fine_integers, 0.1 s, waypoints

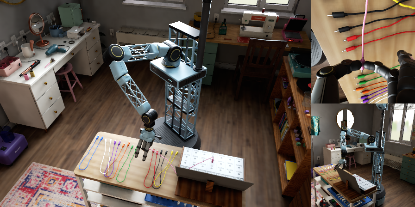R 546 361 52, 13 6 -99, 90 41 14, 4, tips 0 -16 158, 30 101 174, 0 11 160, -30 100 174. Base. Camera 1189 1318 1410, -46 -62 -63, -80 60 0
54622,36092,5168,16534,25724,1853,376,0,-1577,15752,3034,10103,17393,0,1129,15984,-3034,10018,17394,0,0,0

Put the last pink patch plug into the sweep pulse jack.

54613,36116,5140,16539,25729,1843,0,0,-859,15362,3034,9881,17521,0,-113,15287,-3034,9579,17576,-35,0,-9
